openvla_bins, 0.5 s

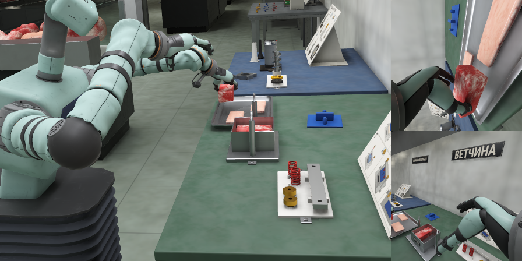R -15 -172 1247, 24 40 88, 89 -45 -5, 81, tips 13 -10 103, 18 89 104, 3 90 105. L 114 -155 1935, 11 50 86, -99 4 11, 34, tips 13 -7 104, 12 -71 105, 5 -37 54. Base. Camera 558, -6 -95 -31

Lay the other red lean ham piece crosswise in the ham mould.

128 128 128 128 128 128 255 128 128 128 128 128 128 128 128 128 101 132 59 122 198 141 63 128 128 128 128 128 128 128 128 128 128 128 128
